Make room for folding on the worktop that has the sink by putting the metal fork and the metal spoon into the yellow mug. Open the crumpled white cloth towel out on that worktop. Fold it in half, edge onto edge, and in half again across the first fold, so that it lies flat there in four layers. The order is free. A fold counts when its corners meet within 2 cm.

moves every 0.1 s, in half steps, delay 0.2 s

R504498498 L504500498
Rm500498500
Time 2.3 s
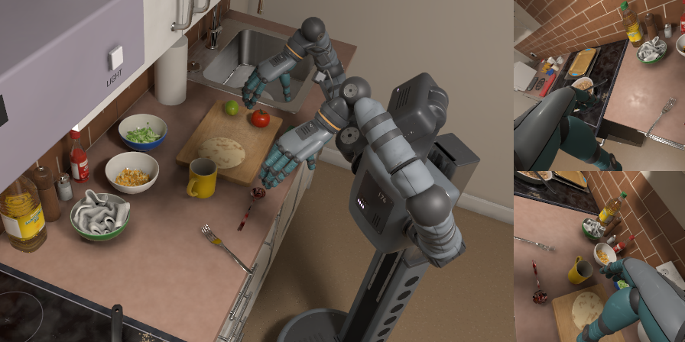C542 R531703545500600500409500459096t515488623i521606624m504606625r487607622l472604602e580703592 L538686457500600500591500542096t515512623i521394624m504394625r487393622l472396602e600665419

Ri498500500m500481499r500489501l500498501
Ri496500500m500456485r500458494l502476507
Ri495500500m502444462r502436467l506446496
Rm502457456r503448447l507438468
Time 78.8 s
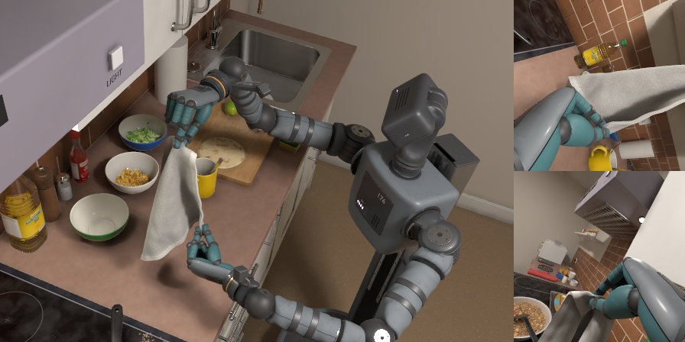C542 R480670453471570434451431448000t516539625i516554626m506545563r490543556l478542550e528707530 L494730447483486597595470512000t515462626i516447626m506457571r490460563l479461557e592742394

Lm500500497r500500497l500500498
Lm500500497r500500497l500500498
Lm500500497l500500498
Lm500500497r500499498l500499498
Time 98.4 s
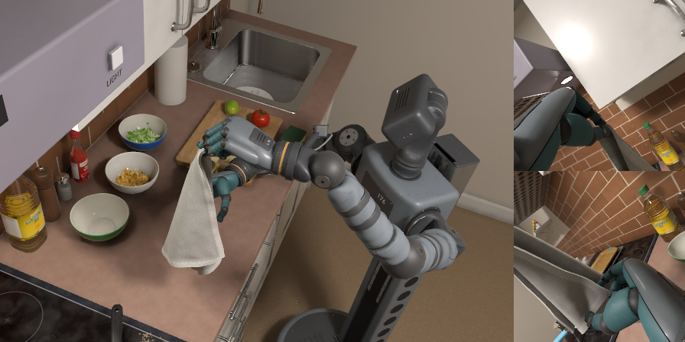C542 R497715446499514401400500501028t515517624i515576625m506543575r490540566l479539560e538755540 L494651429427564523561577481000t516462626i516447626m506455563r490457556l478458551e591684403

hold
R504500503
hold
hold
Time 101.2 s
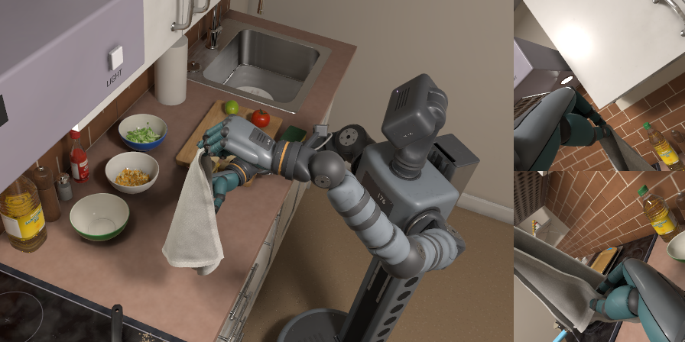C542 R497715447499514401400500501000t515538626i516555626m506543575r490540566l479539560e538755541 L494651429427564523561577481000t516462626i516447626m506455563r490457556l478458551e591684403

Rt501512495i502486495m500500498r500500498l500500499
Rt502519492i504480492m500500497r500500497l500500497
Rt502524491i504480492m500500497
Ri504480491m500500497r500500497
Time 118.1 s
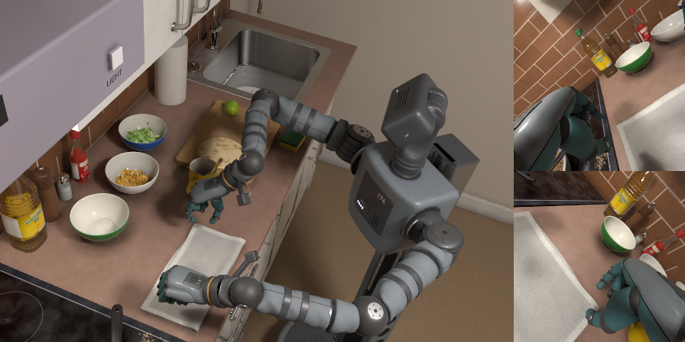C542 R494756479498600500400498493022t515521624i515573625m506544574r490540566l479539559e531708549 L483750417466593514586537464018t515476624i515430625m506457574r490460566l479461560e584725396

R505482468510466501500 L571448467495506487500
R506488469508466502500 L567452468495506487500
R505490468506466503500 L555462475496506488500
R504494469506466503500 L539472484497504490500e515476494
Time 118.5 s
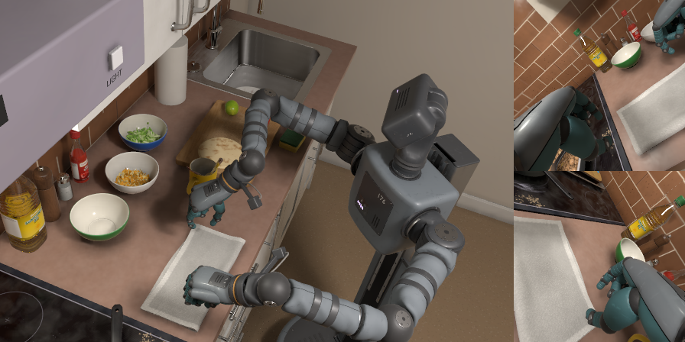C542 R495752472496600507406499466022t515521624i515573625m506544574r490540566l479539559e530705545 L499739409475596511588527460017t515476624i515430625m506457574r490460566l479461560e593719388

R503498471506464503500 L520484491e506484499
R502502474505464502500
R501506472504466503500
R501508472504464503500
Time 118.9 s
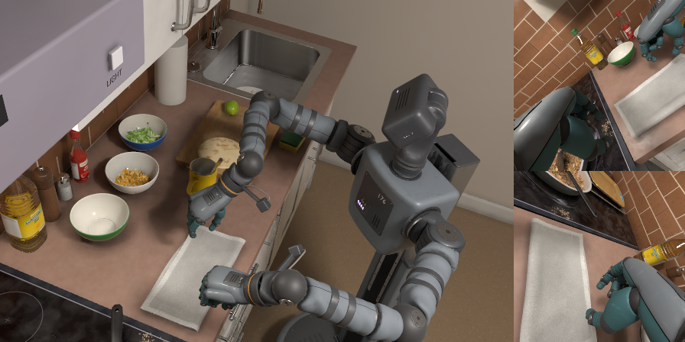C542 R495751465491599511419499442022t515521624i515573625m506544574r490540566l479539559e530705542 L506734406481598509588521458017t515476624i515430625m506457574r490460566l479461560e598714386

R500510475504464503500
R500514475502464504500
R499516473500464504500e496510488
R500516475502466504500
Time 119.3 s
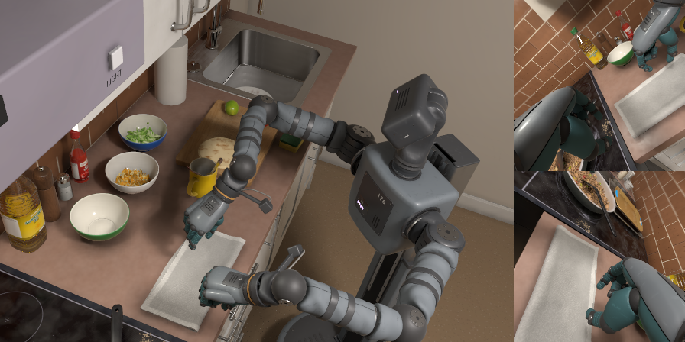C542 R494753459486598511437500422022t515521624i515573625m506544574r490540566l479539559e529707539 L506734406481598510588521458017t515476624i515430625m506457574r490460566l479461560e597714386

R499514478502470504500
R499512482501472502500
R501506490501484502500
hold
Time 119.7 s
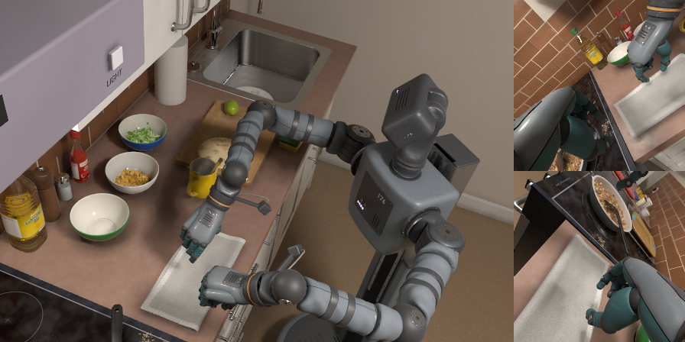C542 R494757453481598508459500409022t515521624i515573625m506544574r490540566l479539559e528709537 L506734406481598509588521458017t515476624i515430625m506457574r490460566l479461560e597714386

hold
R502500504
hold
hold
hold
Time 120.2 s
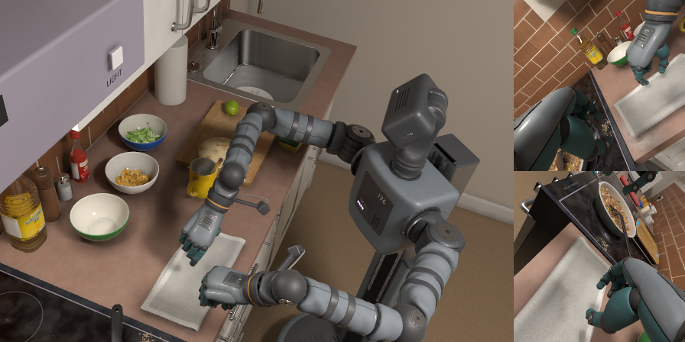C542 R494757452481598508463500407022t515521624i515573625m506544574r490540566l479539559e528710536 L506734406481598510588521458017t515476624i515430625m506457574r490460566l479461560e598714386

R502500504
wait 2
R504498503
hold
R503506501
R500522500500498500500
R500538500
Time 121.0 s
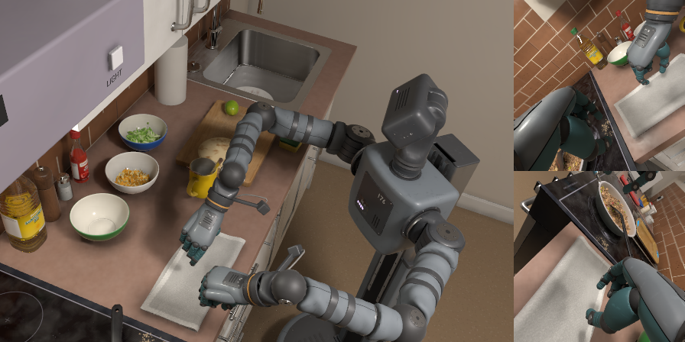C542 R494757452481598508463500407022t515521624i515573625m506544574r490540566l479539559e528710536 L506734406481598510588521458017t515476624i515430625m506457574r490460566l479461560e598714386

R500548500
R503548501
R503542501
R501532502
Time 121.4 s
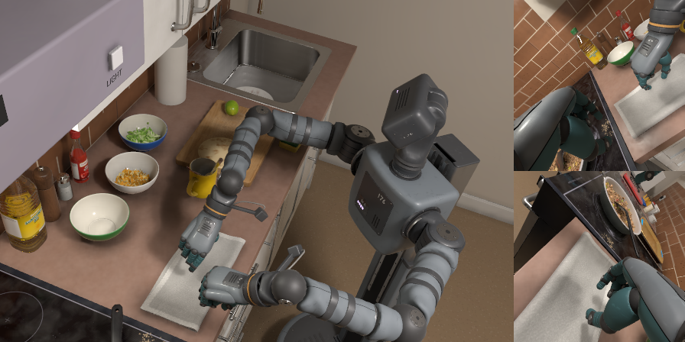C542 R493765452481598508464500407022t515521624i515573625m506544574r490540566l479539559e527714536 L506734406481598509588521458017t515476624i515430625m506457574r490460566l479461560e597714386

R501524502
R503514501
Rt500503500i500497500
Rt501507499i501493499m500500498r500501498l500501498
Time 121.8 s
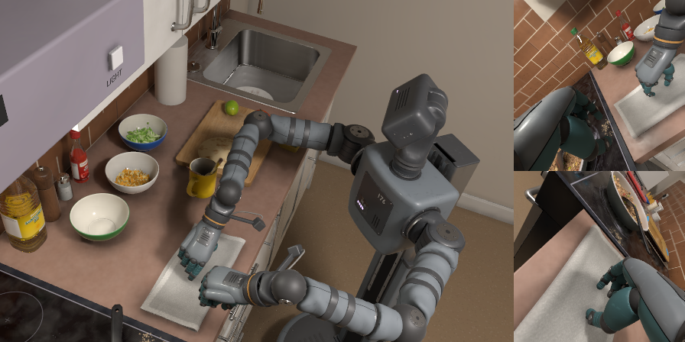C542 R493773452481598507464500407022t515521624i515573625m506544574r490540566l479539559e527718536 L506734406481598510588521458017t515476624i515430625m506457574r490460566l479461560e598714386

R501506502t501510499i501491499m500500497r500500497l501500497
R502506504t501507499i501493499m500500497
Rm500500497r500500497l501501498
Rt501508498i501492498m500500497r500500497l500500498
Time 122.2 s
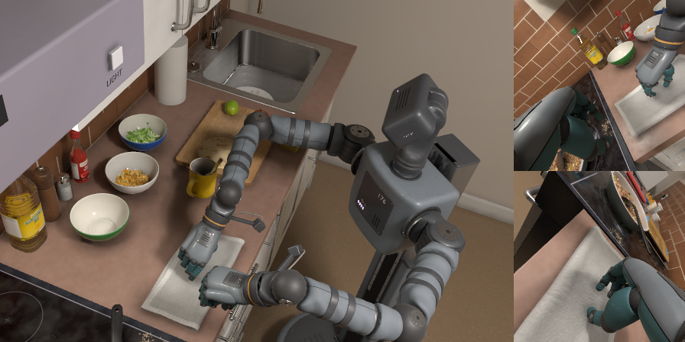C542 R493773451480598507464500407015t515526624i515568625m506544572r490541564l479539558e527718535 L506734406481598510588521458017t515476624i515430625m506457574r490460566l479461560e597714386

Rt502513497i502487497m500500497l500500498
Rt502513497m500500497r500500497l500500498
Rt501510498i501491498m500500497l500501498
Rt501509498i501491498m500500497r500501497l500501498
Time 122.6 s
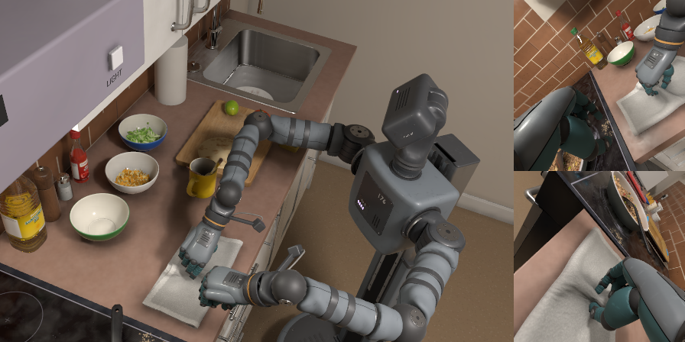C542 R493773452480598507464500407004t515534622i516560623m507543568r490540561l479539555e527718536 L506734406481598510588521458017t515476624i515430625m506457574r490460566l479461560e597714386

Ri501491497m500500497l500501498
Rt501510497i501490496m500501498
R502504504t501511497i501489496m500501498r499501499l500501499
R502496504m500501499r499501499l500501499e500494496
